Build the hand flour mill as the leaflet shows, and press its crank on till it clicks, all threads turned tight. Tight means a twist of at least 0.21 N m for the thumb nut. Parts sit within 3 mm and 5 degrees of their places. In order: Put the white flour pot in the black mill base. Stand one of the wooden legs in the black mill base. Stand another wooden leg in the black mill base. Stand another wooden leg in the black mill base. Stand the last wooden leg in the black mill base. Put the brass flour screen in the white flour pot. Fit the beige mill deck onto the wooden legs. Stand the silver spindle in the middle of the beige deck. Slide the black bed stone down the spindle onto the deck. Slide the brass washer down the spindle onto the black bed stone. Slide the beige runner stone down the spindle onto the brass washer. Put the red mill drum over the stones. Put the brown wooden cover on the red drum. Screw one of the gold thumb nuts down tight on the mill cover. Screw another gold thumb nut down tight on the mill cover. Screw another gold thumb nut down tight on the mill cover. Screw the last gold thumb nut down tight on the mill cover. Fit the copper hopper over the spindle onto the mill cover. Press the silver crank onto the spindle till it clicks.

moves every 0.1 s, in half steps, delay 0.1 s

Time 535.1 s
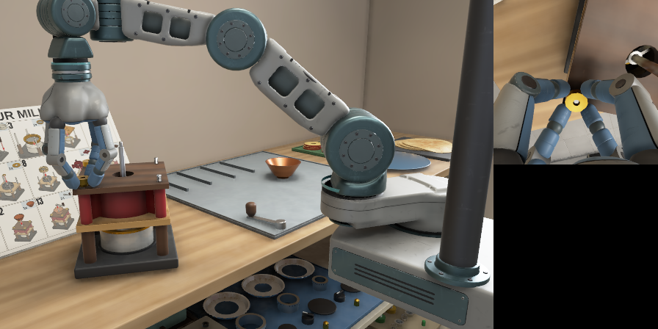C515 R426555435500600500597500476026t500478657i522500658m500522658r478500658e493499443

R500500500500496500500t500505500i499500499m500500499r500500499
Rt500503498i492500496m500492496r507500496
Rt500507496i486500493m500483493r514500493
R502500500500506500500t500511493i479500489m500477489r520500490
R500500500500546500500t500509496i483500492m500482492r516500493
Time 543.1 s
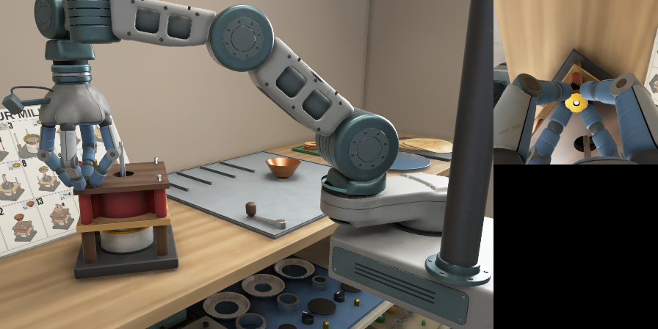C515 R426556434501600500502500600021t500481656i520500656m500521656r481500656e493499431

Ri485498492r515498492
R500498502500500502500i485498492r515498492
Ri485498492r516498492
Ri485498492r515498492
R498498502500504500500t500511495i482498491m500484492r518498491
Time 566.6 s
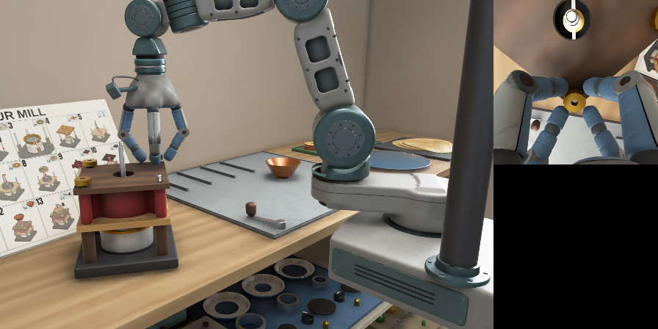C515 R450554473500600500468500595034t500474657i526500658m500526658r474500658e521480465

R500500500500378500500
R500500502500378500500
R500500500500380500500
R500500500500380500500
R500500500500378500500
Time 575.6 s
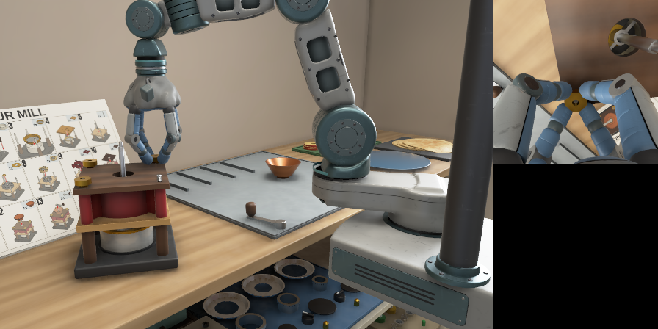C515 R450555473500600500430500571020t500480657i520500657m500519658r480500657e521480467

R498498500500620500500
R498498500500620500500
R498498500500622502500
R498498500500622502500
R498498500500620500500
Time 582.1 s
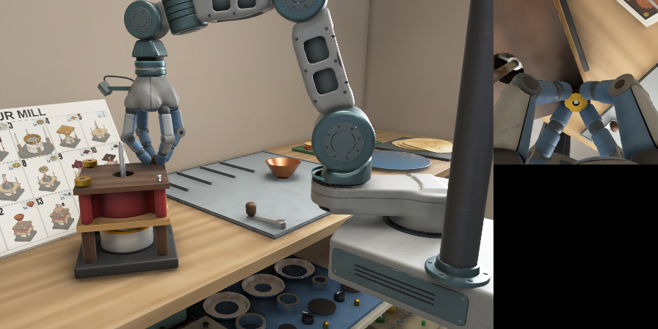C515 R450555473500600500585500552021t500480656i520500657m500520657r480500657e520480459

R500498500500532500500t500497500i503500500m500503500r497500500
R500500500502440500500t500496500i503500500m500503500r497500500
R500500502500390500500
R500500502500378500500t500499500
R500500502500378500500t500501500
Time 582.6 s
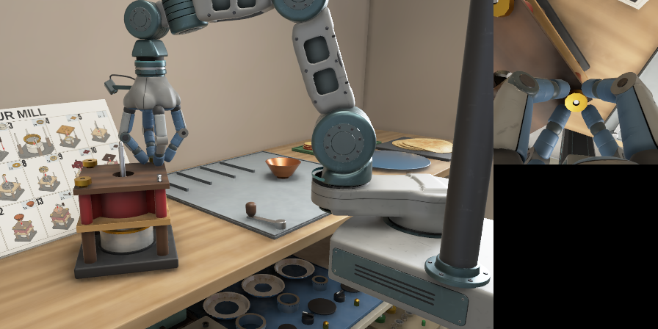C515 R450555473500600500586500551029t500476656i524500658m500524657r477500657e520480459

R500500500500378500500t500501500i502500500m500501500r498500500
R500500500500378500500t500499500
R500500500500378500500t500499500
R502500500500378500500
R500500500500380500500
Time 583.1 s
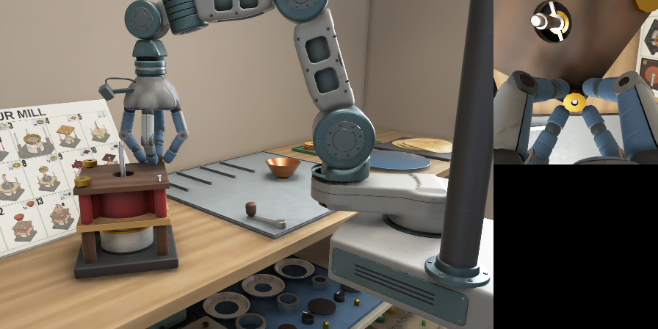C515 R450555473500600500490500600030t500476656i525500658m500525657r475500657e521480464

R500500500498380500500
R500500500500378498500
R500500502500378498500
R500500500500380500500t500499501i501500500m500501500
R502500500500380500500
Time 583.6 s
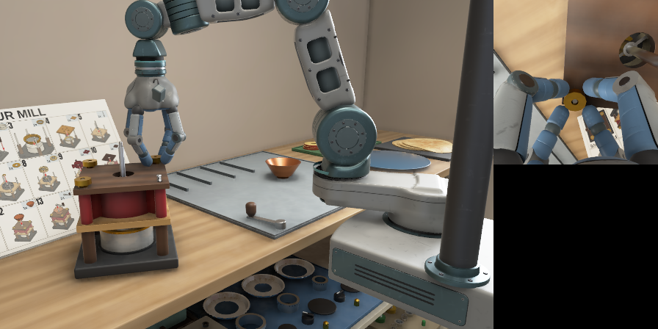C515 R450555473500600500406500534031t500476656i525500658m500525657r474500657e521480468

R502500500500378500500
R500500500500378500500
R500500500500380500500t500499500r499500500
R500500500500380500500
R500500500500378500500
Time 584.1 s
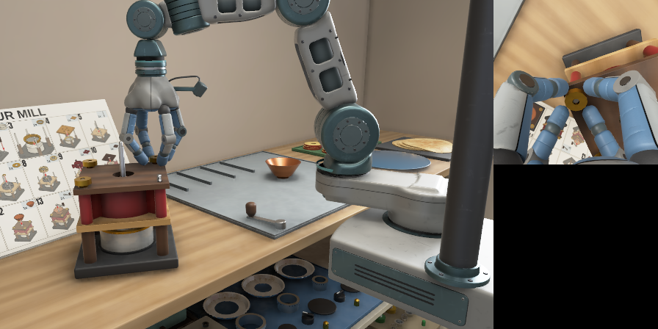C515 R450555473500600500428500430033t500475657i526500658m500526657r474500657e522481472

R500500500500378500500
R500500500500380500500
R500500500500380500500
R500500502500378500500t500504500i495500500m500495500r505500500
R500500502500378500500t500505500
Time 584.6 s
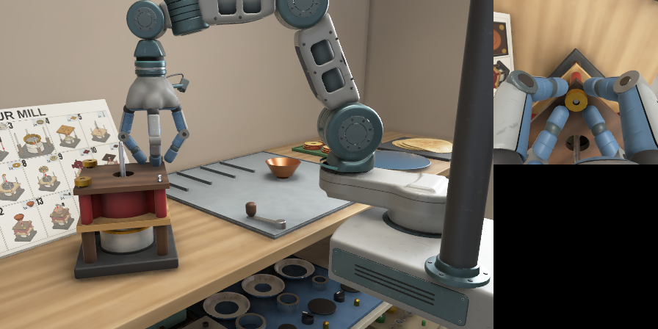C515 R450555473500600500542500409033t500474657i526500658m500526657r474500657e522482476

R502500500500390500500i494500500m500495500r505500500
R502500500500466500500t500505500i494500500m500495500r505500500
R500500500500556500500t500502500i499500500m500501500r505500500
R500500500500604500500t500504498i493500497m500494497r506500497
R500502500500612500500t500507495i486500492m500487493r512500493
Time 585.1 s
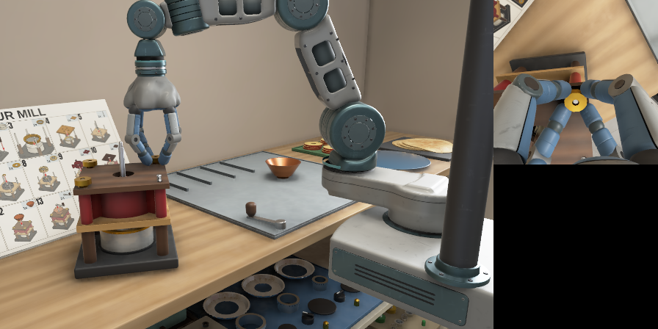C515 R450555473500600500572500431024t500479658i522500659m500522658r479500658e522482477

R500500500500612500500t500511494i480500489m500481490r517500490
R500500500500614500500m500482491
R500498500502614500500i482500491m500483492r516500492
R500498500502614500500
R498498500500614500500t500509496
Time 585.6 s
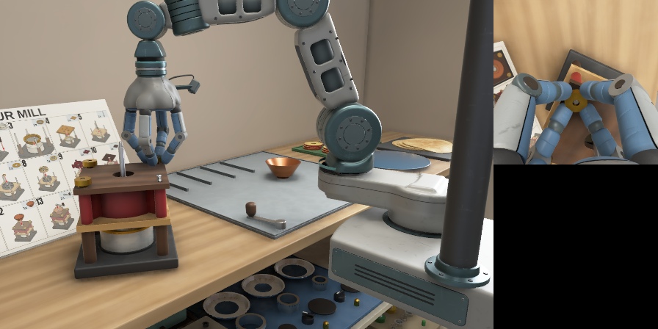C515 R450556473500600500476500403021t500481656i521500658m500520657r480500657e522481474

R496500498500610502500i479500489
R496502496500468500500m500478490
hold
Rt500503498i484500492m500478490
Rt500504498r517500491
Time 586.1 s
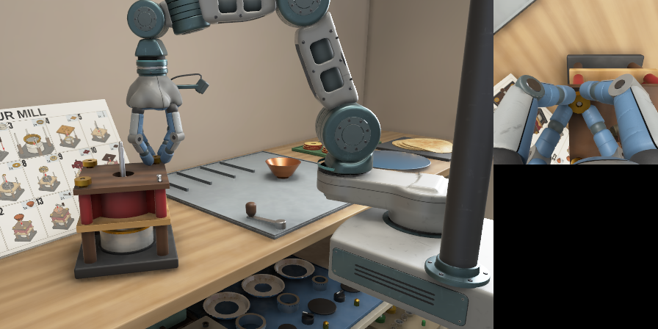C515 R451555474501600500450501414020t500486654i520500657m500525659r481500657e522481473

hold
R496504494500508500500t500509496i478499488m499473486r523499487
R495504492500534502500t500513493i471499483m499466481r529499482
R495502492500558502500i471499482m499466480r530499480
R493502491500568502500t500513492i471499482m499466480r530499480
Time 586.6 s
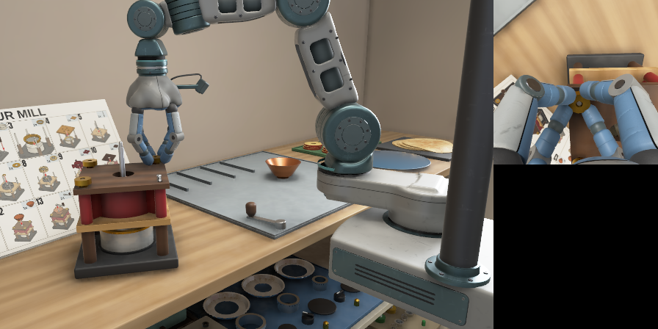C515 R451555474501600500440501420019t500487653i520500657m500525658r481500656e522481473

R493504491500558502500i471499482m499466480r530499481
R492504493500532502500i471498482m499466480r530498481
R490502493t500512493i471498482m499466480r530498481
Ri471498482m499466480r530498480
Ri471498482m498466480r530498480
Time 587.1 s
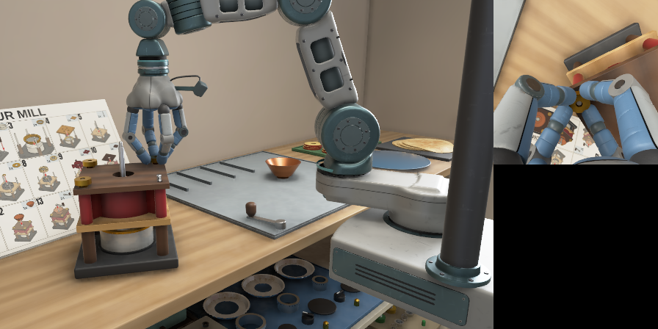C515 R451555474500600500414501450019t500487652i520500657m500525658r481500656e522480472

R490504493500508502500i471498482m498466480r530498480
R490504493500538502500i471497482m498466480r530497480
R490502495500564502500i471497482m498466480r530497480
R490502495500574502500i471497482m498466480r530497480
R490504497500576502500i471497482m498467480r530497480
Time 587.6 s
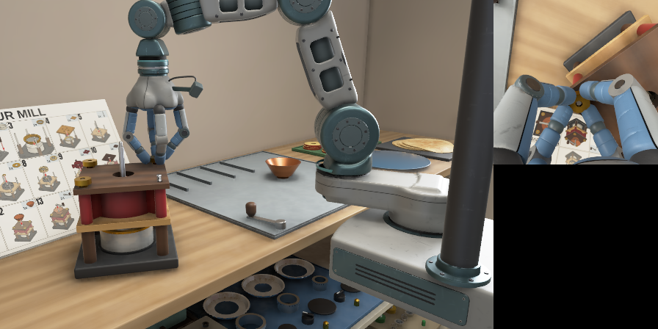C515 R451555474501600500404501474019t500487653i520500657m500524658r481500656e522480471

R488504497500576502500i472497483m498467481r530497480
R488502499500576502500i472496483m498467481r530497480
R488502499500576502500t499513493i472496483m498467481r530496480
R490504501500576502500i472496483m497467481r531496480
R490504503500576502500i472496483m497467481r531496479
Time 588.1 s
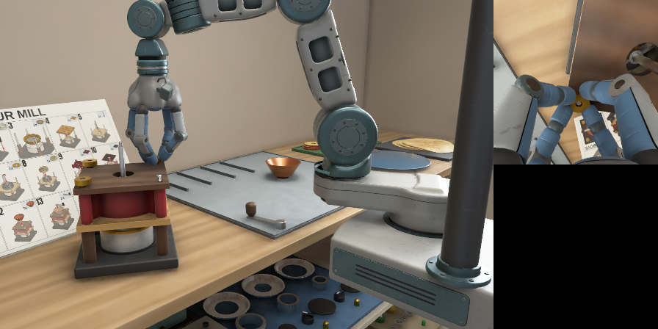C515 R451555473501600500410501543019t500487653i520500657m500524658r481500656e522480468

R490504505500578502500i472496483m497467481r531496479
R492502505502578502500i472496483m497468481r531496479
R491502507502578500500i473496483m497468481r531496479
R493504510500578500500i473496484m497468482r531496479
R493504510500578502500t499514492i473495484m497468482r531496479
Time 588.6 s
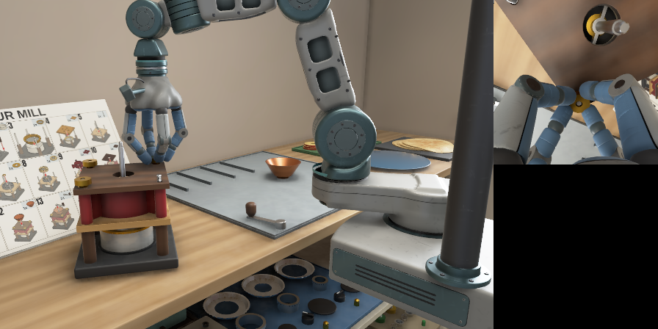C515 R451555472501600500459500591019t500487653i520500657m500524658r481500656e521480465

R495502510502576502500t499514492i473495484m497468482r531496479
R497502510502578500500t499514492i473495484m497468482r531496479
R497504512500578500500t499514492i473495484m497468482r531496479
R499504512500578500500t499514492i474495485m497468482r531495479
R501502512500578500500t499514492i474495485m497468482r530495480
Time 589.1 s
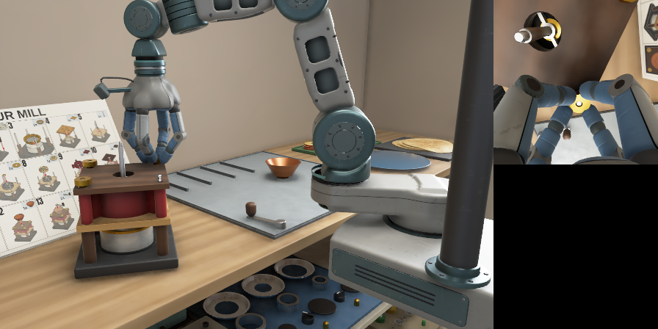C515 R450555472500600500528500596019t500487652i520500657m500525658r481500656e521480462

R501502510500580500500t499514492i474495485m497468482r531495479
R503504510500580500500t499514492i474495485m497468482r531495479
R505504510500578498500t499514492i474495485m496468482r531495479
R503502508500578498500i475495485m496471483r531495478
R504504506502572498500t499509495i475495485m496471483r531495478
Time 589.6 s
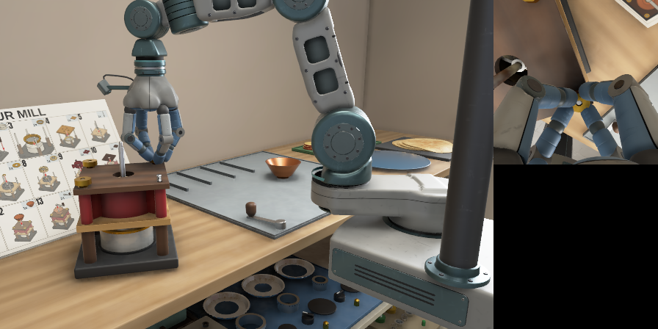C515 R449555472499600499583501555014t500490651i519500657m500523658r483500655e520480459

R502500502500478500500t499509495i475495486m496470483r530495479
Rt499510494i475495485m496468482r530495479
R504502502t499510494i474495485m496468482r528495481
Rt499510494i473495484m496468481r529495481
Rt499510494i473495484m496467481r528495481
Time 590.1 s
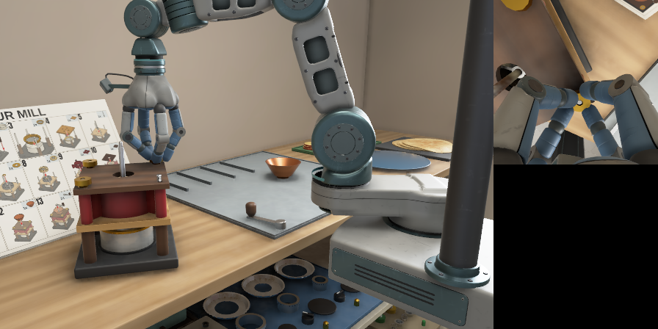C515 R449555472499600499586501551016t500491651i520500658m500525659r483500655e520480459

R504504504500508498500t499510494i473495484m496467481r528495481
R506506506502534498500t499510494i473495484m496467481r528495481
R507506509502558498500t499510494i473495484m496467481r528495481
R507506509502570498500t499508496i473495484m496467481r529495480
R506508506500562496500t499509495i472495484m497467481r524495485
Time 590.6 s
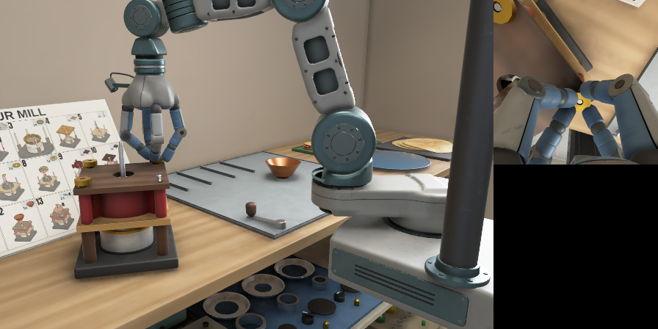C515 R449554472499600500595501530017t500490651i521500658m500525659r487500652e520480458

R506510506500536496500t499509495i471494483m497468482r523495486
R508510505t499511493i471494483m497468482r521495487
Rt499511493i471494483m497469482r522495487
Ri471494483m497469482r522495486
R500500502500500500500i471494483m497469482r521495487
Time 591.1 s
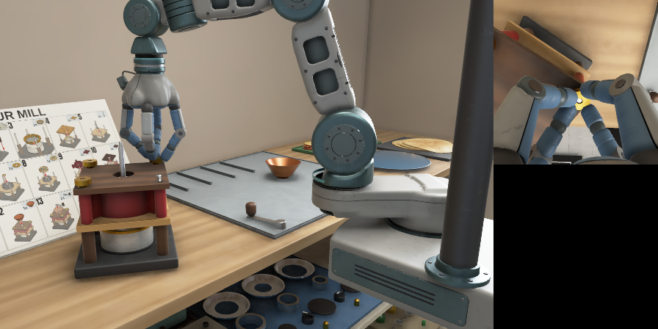C515 R449554473499600500600501503015t500490652i521500658m500523658r488500653e520480457

Ri471494483m498469482r521494487
Rt499512492i472494483m498469482r522494486
Ri473494484m498469482r522494485
Rt500508496i476500485m500471483r521500487
Rt500502499i475500484m500473483r522500485
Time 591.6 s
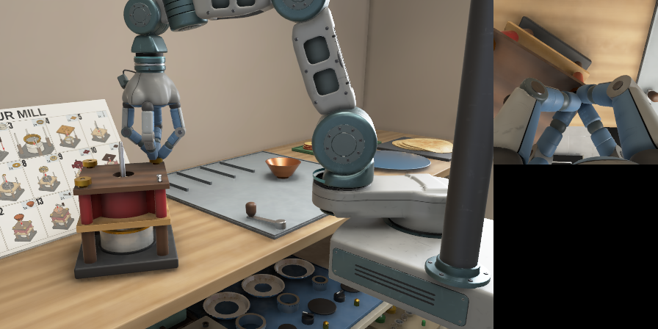C515 R449553473499600500600501502003t500495648i515500655m500517655r487500654e520480457

R500500500500500500500
Rt500503498
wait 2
Rt500502498
Rt500500499i478500486m500476485r519500487
Rt500492503i491500494m500488493r506500495
Rt500482507i506500501m500503500r491500502
Rt500480508i512500503m500509502r486500504
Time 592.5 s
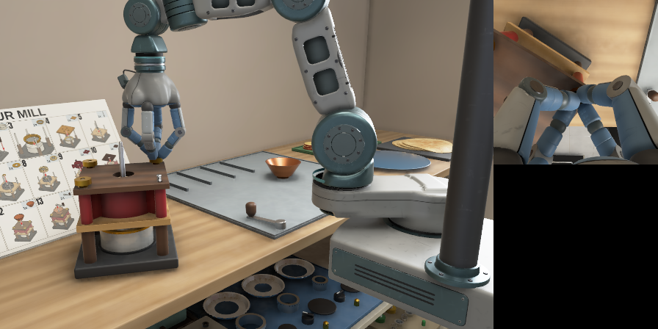C515 R449553473499600500600501502006t500493649i515500655m500517655r487500654e520480457

R498500500i514500504m500511503r484500505
Ri513500503m500511503r491500503
R502506502500476498500i505500501m500508502
R506512502500434498500i501500500m500502500
R506512504500404498500t500500501i498500500m500498500r501500500
